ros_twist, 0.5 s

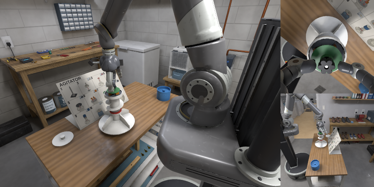R 486 -168 259, 0 0 -100, 38 -93 0, 41, tips 0 -34 158, 30 123 159, 0 31 160, -30 125 157. Base. Camera 104 422 605, 31 -81 -49, -94 -35 -1

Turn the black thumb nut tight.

twist: {linear: {x: 0.001, y: 0.000, z: -0.001}, angular: {x: 0.00, y: 0.00, z: 1.07}}
gripper: {position: 0.027}
thumb: {thumb_x: 0.000, thumb_y: 0.013, thumb_z: 0.000}
index: {index_x: 0.000, index_y: 0.000, index_z: 0.000}
middle: {middle_x: 0.000, middle_y: -0.015, middle_z: 0.000}
ring: {ring_x: 0.000, ring_y: 0.000, ring_z: 0.000}
cmd_vel: {linear: {x: 0.000, y: 0.000}, angular: {z: 0.000}}
